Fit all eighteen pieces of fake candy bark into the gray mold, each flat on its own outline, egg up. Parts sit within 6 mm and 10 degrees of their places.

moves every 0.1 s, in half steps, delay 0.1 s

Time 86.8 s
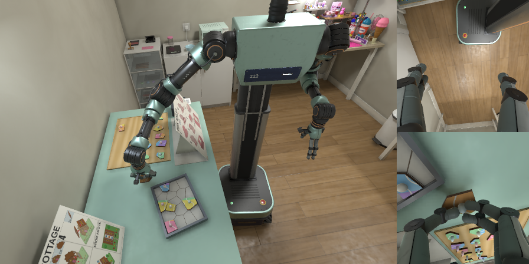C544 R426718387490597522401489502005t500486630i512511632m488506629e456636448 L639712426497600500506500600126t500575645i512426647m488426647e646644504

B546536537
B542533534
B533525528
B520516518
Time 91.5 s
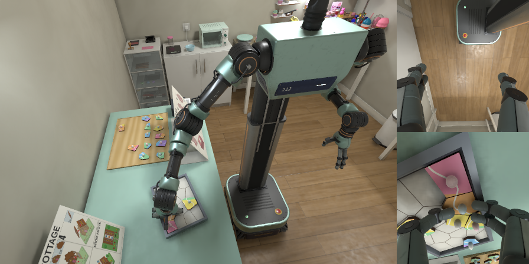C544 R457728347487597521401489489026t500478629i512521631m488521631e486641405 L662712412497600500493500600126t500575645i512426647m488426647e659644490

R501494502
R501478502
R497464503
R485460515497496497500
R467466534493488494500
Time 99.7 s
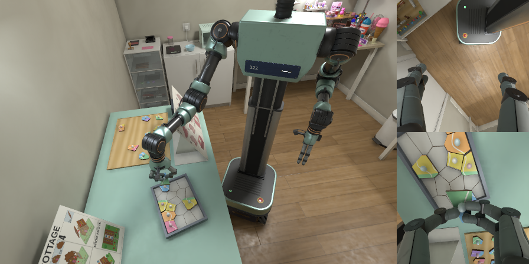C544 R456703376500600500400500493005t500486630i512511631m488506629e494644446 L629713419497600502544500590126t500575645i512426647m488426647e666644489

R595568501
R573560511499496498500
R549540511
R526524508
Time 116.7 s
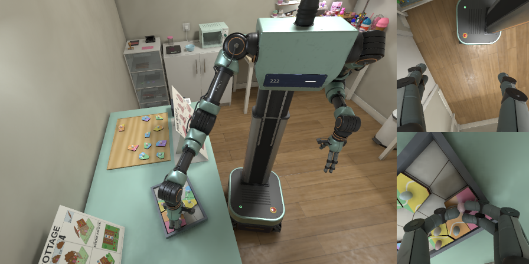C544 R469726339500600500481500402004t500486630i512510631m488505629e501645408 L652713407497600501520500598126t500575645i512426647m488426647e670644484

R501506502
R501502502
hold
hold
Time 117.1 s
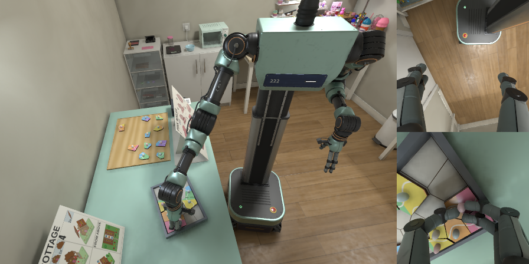C544 R469728339500600500481500402004t500486630i512510631m488505629e501644407 L652713407497600501520500598126t500575645i512426647m488426647e670644484

Rt500502500i500495497
R501502502t500501500i500498499
Rt500499500i500501500m500501500
Rt500498500i500503500m500503500
Rt500496500i500504500m500504500
Rt500495500i500505500m500505500
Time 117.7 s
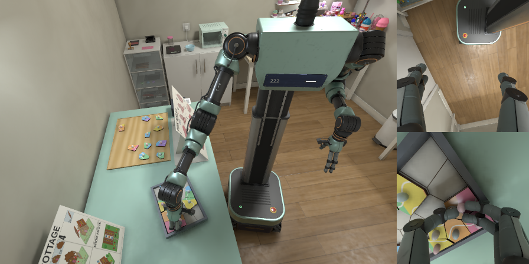C544 R469728339500600500481500402006t500485630i512511631m488506629e501644407 L652713407497600501520500598126t500575645i512426647m488426647e670644484

Rt500492500i500509500m500513501
Rt500495500
hold
hold
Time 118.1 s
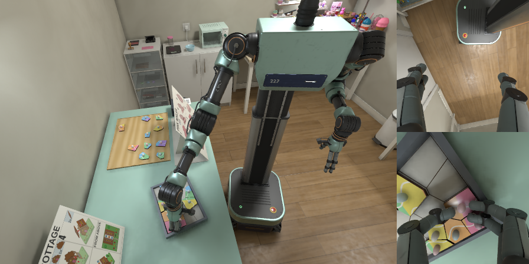C544 R469729339500600500481500402022t500478630i512519631m488516630e501644407 L652713407497600501519500598126t500575645i512426647m488426647e670644484

Rm500502500
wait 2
R501496502
R501492502
R502478504
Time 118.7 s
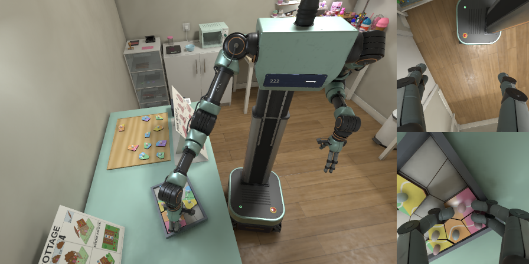C544 R469729339500600500481500402026t500477630i512521631m488521630e501644407 L652713407497600501520500598126t500575645i512426647m488426647e670644484

R499464503
R486458504
R469462509500498500500
R443474519500494500500
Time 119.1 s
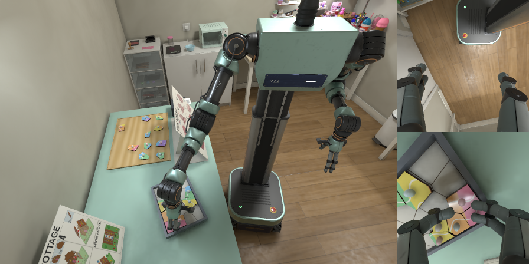C544 R469724339500600500481500402026t500477630i512521631m488521630e500645410 L652713407497600501520500598126t500575645i512426647m488426647e670644484

R419484530500490500500
R400484545500488500500
R398484561500488500500
R401484582500486500500
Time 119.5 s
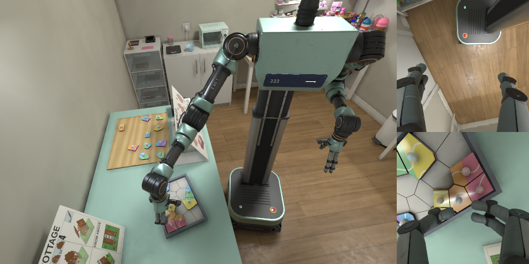C544 R453719345500600500487500401026t500477630i512521631m488521630e492641412 L652713407497600501519500598126t500575645i512426647m488426647e670644484

R413488596500484500500
R428496609500484500500
R440502612500486500500
R454510604500488500500
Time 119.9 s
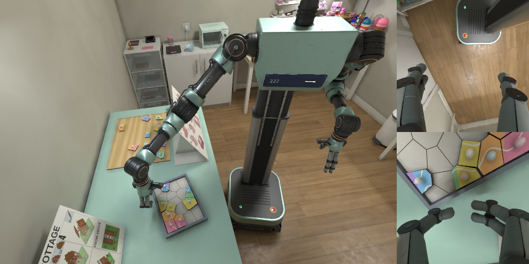C544 R434717363500600500498500400026t500477630i512521631m488521630e481638425 L652713407497600501520500598126t500575645i512426647m488426647e670644484

R464514591501490502500
R477514567500492500500
R487510545
R495504522500498500500
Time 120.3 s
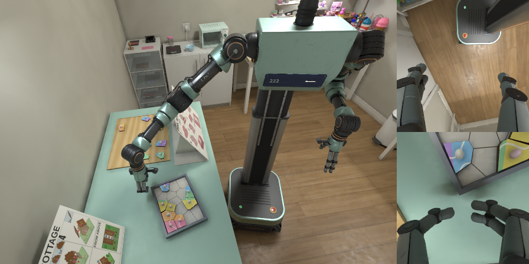C544 R426720382500600500505500400026t500477630i512521631m488521630e475636439 L652712407497600501520500598126t500575645i512426647m488426647e670644484

hold
hold
hold
hold
hold
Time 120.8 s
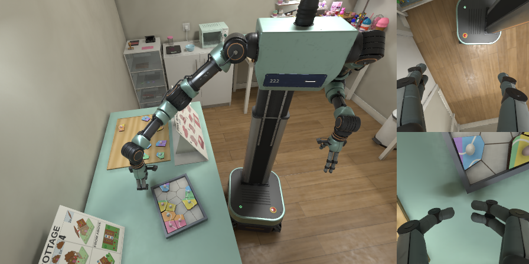C544 R425721384500600500506500400026t500477630i512521631m488521630e474635441 L652712407497600501520500598126t500575645i512426647m488426647e670644484

R504498500
hold
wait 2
B496498495
B485492482
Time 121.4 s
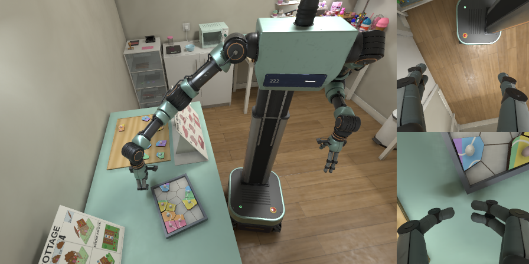C544 R426721384500600500506500400026t500477630i512521631m488521630e474635441 L652713407497600501520500598126t500575645i512426647m488426647e670644484

B470485464
B460480453
B457478450
R498498510 B465482459
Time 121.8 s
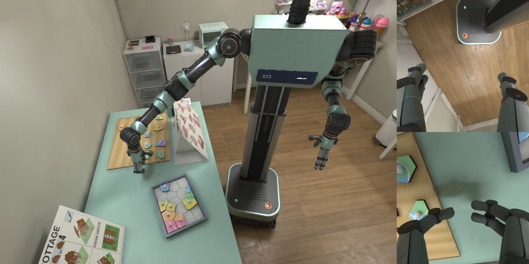C544 R415721415500600501496501400026t500477630i512521631m488521630e470635463 L642713414497600502530499596126t500575645i512426647m488426647e668644488

B480490476
hold
hold
hold
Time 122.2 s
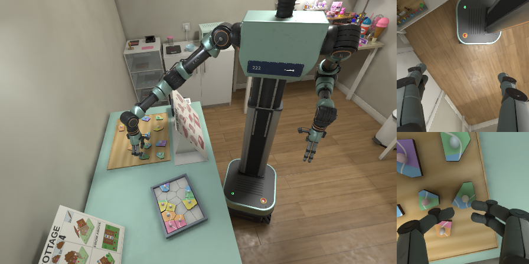C544 R410721436500600499490499401026t500477630i512521631m488521630e467635483 L636712421497600501535500594126t500575645i512426647m488426647e667644492

hold
hold
hold
hold
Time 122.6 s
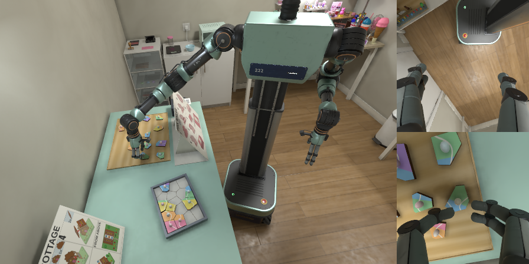C544 R410721434500600500490500401026t500477630i512521631m488521630e467635482 L637712419497600501535500594126t500575645i512426647m488426647e667644492

hold
hold
hold
R500514504t500506499i500494499m500495500
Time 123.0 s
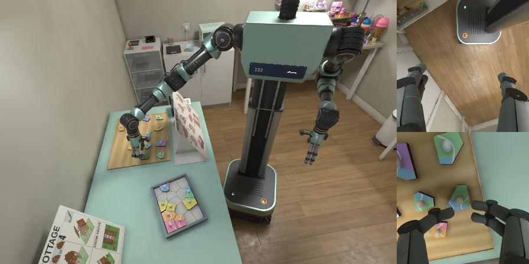C544 R410721434500600500490500401026t500477630i512521631m488521630e467635482 L637713419497600501535500594126t500575645i512426647m488426647e667644492

R498528510
R500534509t500505500m500495500
R501530506t500503500i500495500m500495500
R503522501i500495500m500495500
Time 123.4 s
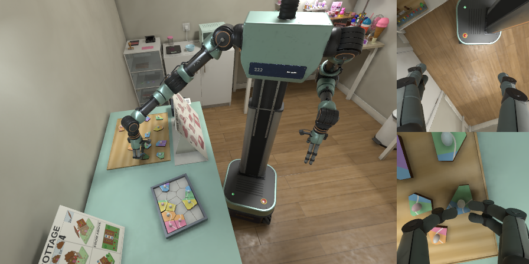C544 R409727435500600500490500401016t500483629i512516630m488516630e468637479 L636712420497600501535500594126t500575645i512426647m488426647e667644492

R503514501t500502500i500495500m500495500
Rt500503500i500495500m500495500
Rt500504500i500495500m500495500
Rt500501500i500495500m500495500
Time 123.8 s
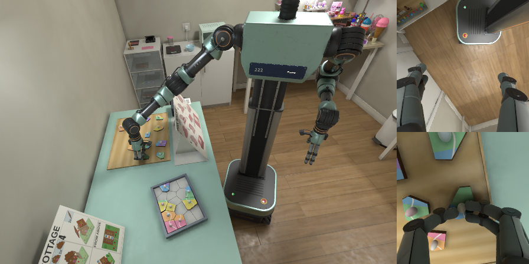C544 R410730435500600500490500401008t500485630i512511631m488510631e469638476 L637713419497600501535500594126t500575645i512426647m488426647e667644492

Rt500499500i500501500m500495500
Rt500501499i500498499m500500499
Rt500504498i500497498m500500499
Rm500500499
Rt500504498i500496498
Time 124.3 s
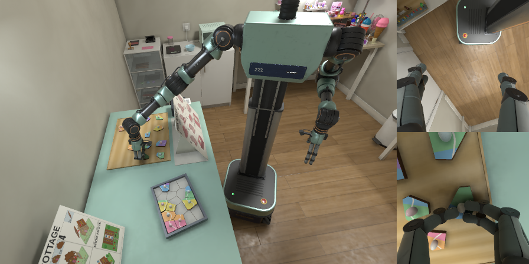C544 R409729435500600500490500401006t500485630i512510631m488507630e469638476 L637713420497600501535500594126t500575645i512426647m488426647e667644492

hold
R501498502
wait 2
R500486500
R501472497
R507456486500504500500
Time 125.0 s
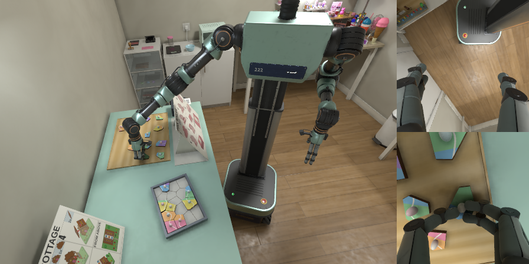C544 R409729435500600500490500401005t500486630i512510631m488506630e469637477 L637713420497600501535500594126t500575645i512426647m488426647e667644492

R515444469500510500500
R525446443500518500500
R533452417500524500500
R545460395500530500500
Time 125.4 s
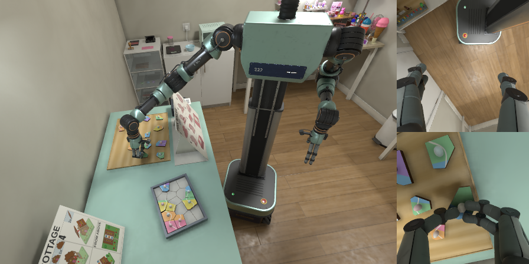C544 R411719429500600500483500401005t500486630i512511631m488506630e468636480 L637712420497600501535500594126t500575645i512426647m488426647e667644492

R552460381500534500500
R558462375500536500500
R563468380500536500500
R571474383500536500500
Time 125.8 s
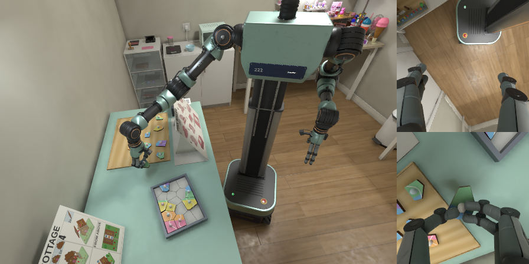C544 R421712406500600500461500408005t500486630i512511631m488506630e472639465 L637713419497600501535500594126t500575645i512426647m488426647e667644492

R577478389500534500500
R590488397500536500500
R600498409499538503500
R615516433498538501500
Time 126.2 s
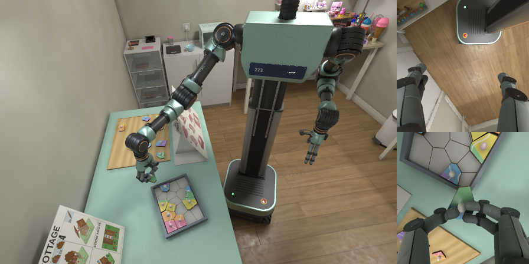C544 R436708382500600500439500421005t500486630i512511631m488506630e481640447 L637713419497600501535500594126t500575645i512426647m488426647e667644492

R621532457500538500500
R613544489500534500500
R593544507500526500500
R564538520500518500500
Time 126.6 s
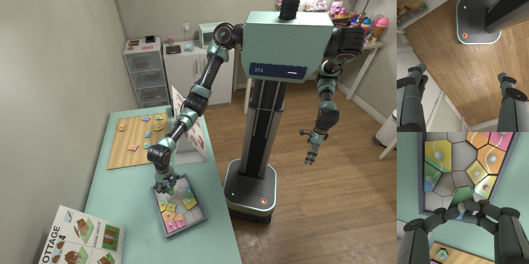C544 R459714372500600500421500439005t500486630i512511631m488506630e495647443 L637713419497600501535500594126t500575645i512426647m488426647e667644493

R540526515499512498500
R520514511
hold
hold
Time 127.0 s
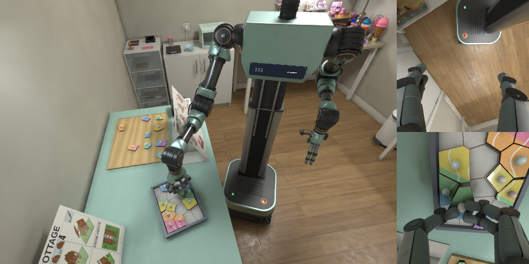C544 R469720375500600500415500447005t500486630i512511631m488506630e501652447 L637713420497600501535500594126t500575645i512426647m488426647e667644492

hold
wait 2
R499498503
hold
R499498503
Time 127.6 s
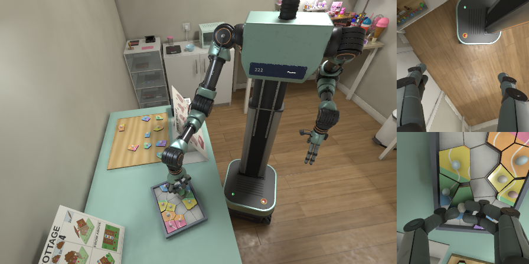C544 R469720375500600500415500447005t500486630i512511631m488506630e500652447 L637713419497600501535500594126t500575645i512426647m488426647e667644492

hold
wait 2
R503510501
R503524501
R502526499
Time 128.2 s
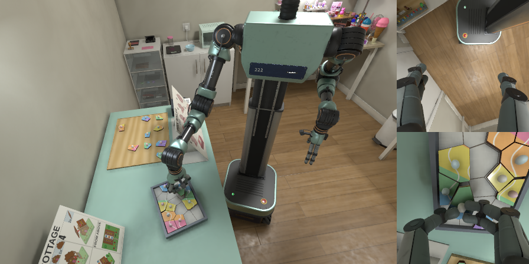C544 R469720375500600500415500447005t500486630i512511631m488506630e500652447 L637713419497600501535500594126t500575645i512426647m488426647e667644492

R502520499499502503500
hold
R503502503500500500500
Rt500503499i500495497m500499500
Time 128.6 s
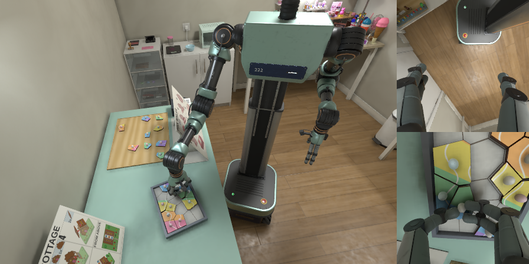C544 R469725375499600500415500447005t500486630i512511631m488506630e501652446 L637713419497600501535500594126t500575645i512426647m488426647e667644492

hold
R500498500
R500500500
R500504500
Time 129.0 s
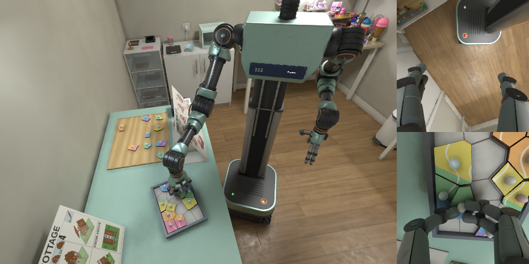C544 R469725375500600500415500447005t500486630i512510631m488506630e501652446 L637713420497600501535500594126t500575645i512426647m488426647e667644492

R500508500
R500510500
R501510502
R501508502
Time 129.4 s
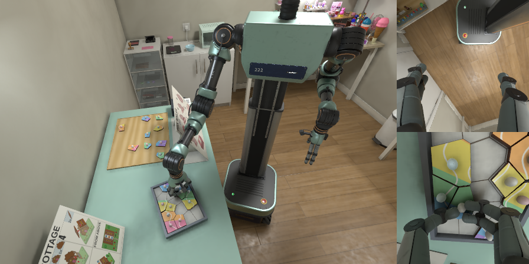C544 R469727374500600500415500447005t500486630i512510631m488506630e501651445 L637713419497600501535500594126t500575645i512426647m488426647e667644492

hold
hold
hold
Rt500502499i500496498
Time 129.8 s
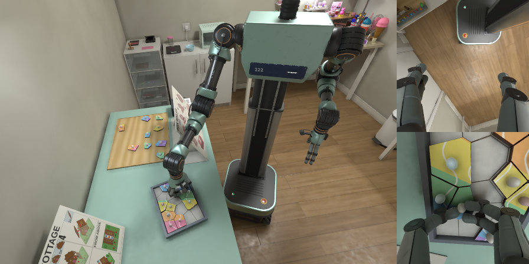C544 R469728374500600500415500447005t500486630i512510631m488506630e501651444 L637713420497600501535500594126t500575645i512426647m488426647e667644492

R501502502t500501500i500499500
Rt500499500i500501500m500501500
Rt500498500i500503500m500503500
Rt500496500i500504500m500504500
Rt500495500i500505500m500505500
Rt500492500i500509500m500513501
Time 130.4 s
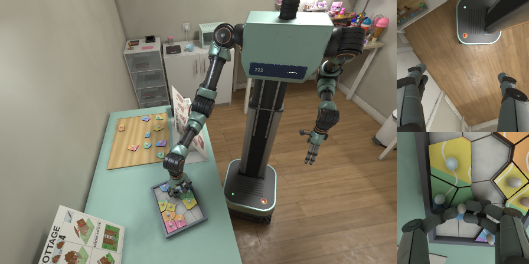C544 R469729374500600500415500447010t500483630i512513631m488508630e501651444 L637713419497600501535500594126t500575645i512426647m488426647e667644492

Rt500495500i500507500
hold
hold
Rm500502500
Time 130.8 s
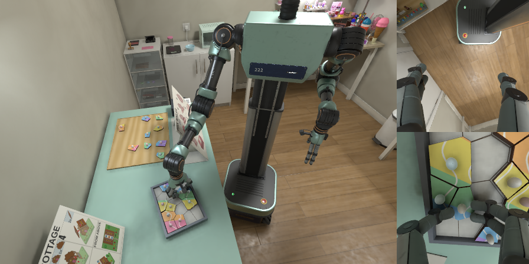C544 R469729374500600500415500447025t500478630i512520631m488519630e501651444 L637713419497600501535500594126t500575645i512426647m488426647e667644492

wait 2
R501496502
R501492502
R502478504
R499462503
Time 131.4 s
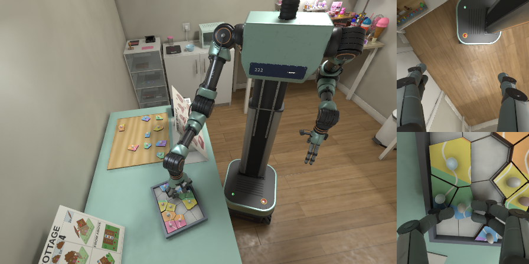C544 R469728374500600500415500447026t500477630i512521631m488521631e501651445 L637713419497600501535500594126t500575645i512426647m488426647e667644492

R488452497500498500500
R474444490500494500500
R450440487500490500500
R426438491500488500500
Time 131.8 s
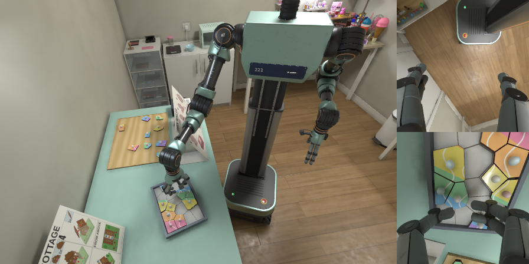C544 R465718373500600500417500445026t500477630i512521631m488521631e499651445 L637713420497600501535500594126t500575645i512426647m488426647e667644492

R403440513500482500500
R393444539500478500500
R396458571500476500500
R404472593498476501500
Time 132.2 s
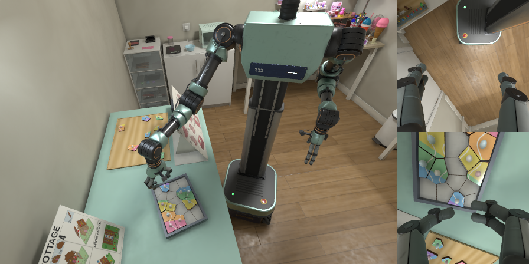C544 R445706377500600500425500434026t500477630i512521631m488521631e488644445 L637713419497600502535500594126t500575645i512426647m488426647e667644492

R420490610500478500500
R432500618500478500500
R444508624500478500500
R450512628500480500500
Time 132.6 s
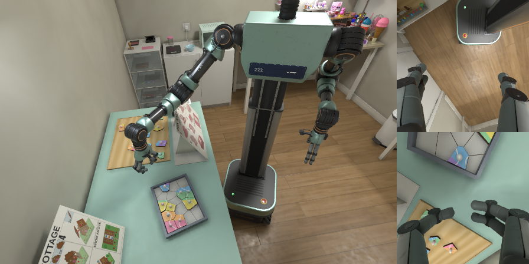C544 R429705400500600500436500423026t500477630i512521631m488521631e475642462 L637712420497600501535500594126t500575645i512426647m488426647e667644493

R455516630500480500500
R460518632500482500500
R464522634500482500500
R468522630500482500500
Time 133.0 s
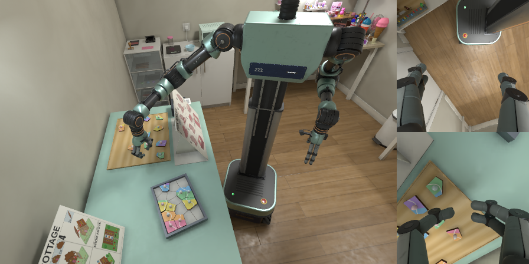C544 R420709427500600500448500415026t500477630i512521631m488521631e466634487 L636712420497600501535500594126t500575645i512426647m488426647e667644492

R469526632500480500500
R471530631499482498500
R471534631499482498500
R471536631500482500500
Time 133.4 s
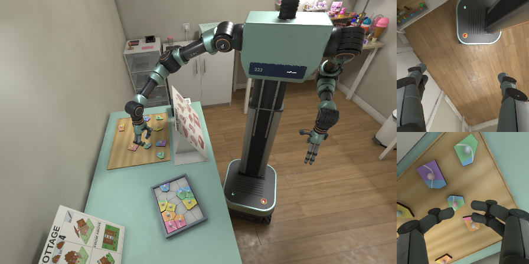C544 R414714450500600500458500409026t500477630i512521631m488521631e461619503 L637712420497600501535500594126t500575645i512426647m488426647e667644492

R474534619501484502500
R479530599500486500500
R485524575500490500500
R493516547500494500500
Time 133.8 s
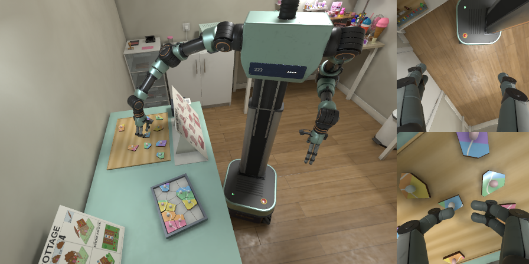C544 R408722476500600499470499405026t500477630i512521631m488521631e461614509 L637712420497600501535500594126t500575645i512426647m488426647e667644492

R497508523
hold
hold
hold
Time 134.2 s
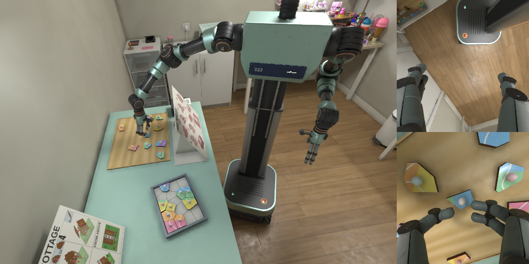C544 R407724481500600499471499404026t500477630i512521631m488521631e462616510 L637712420497600501535500594126t500575645i512426647m488426647e667644492

hold
hold
R503496497
hold
hold
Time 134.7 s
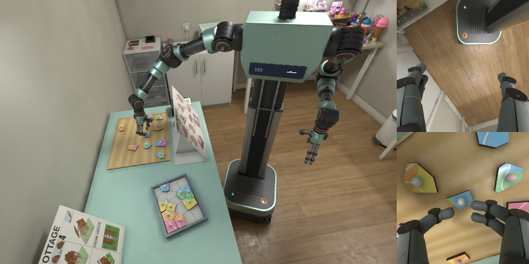C544 R407724480500600499472499404026t500477630i512521631m488521631e462616510 L637712420497600501535500594126t500575645i512426647m488426647e667644492

hold
R503508501t500506500i500495500m500495500
R503516501503498501500
R503522501i500495500m500495500
R503520501t500503500i500495500m500495500
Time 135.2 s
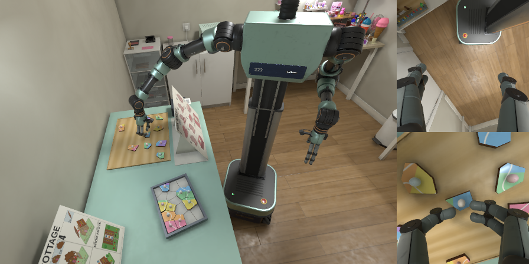C544 R407726481500600500472500404019t500481630i512518631m488518631e463618509 L637712420497600501535500594126t500575645i512426647m488426647e667644492

R504516500t500502500i500495500m500495500
R502508499t500503500i500495500m500495500
R503502501t500504500i500495500m500495500
Rt500504500i500495500m500495500
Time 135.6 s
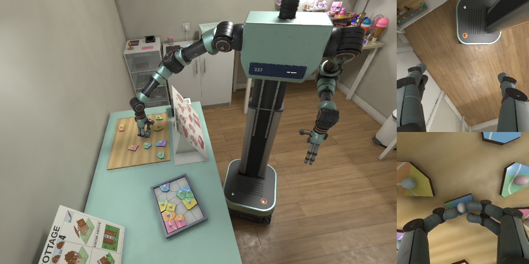C544 R407729481500600500472500404011t500484630i512512631m488513631e465623508 L637712420497600501535500594126t500575645i512426647m488426647e667644492

Rt500499499i500500499m500495500
Ri500500499m500495500
Rt500501499i500498499m500500499
Rt500504499i500496499m500500499
